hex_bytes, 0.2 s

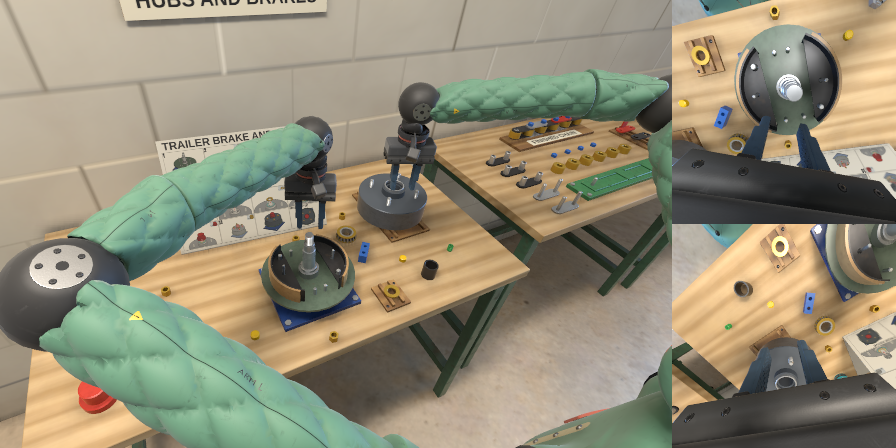R 199 529 771, 1 100 0, -100 1 -9, 38. L -26 579 667, 1 99 -11, -100 1 -1, 38. Base. Camera 757, 4 66 75, 100 -6 0

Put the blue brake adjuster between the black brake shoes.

85E92AA2B7FB7FB939A827DEA267B57918B4AF2A7B800800800
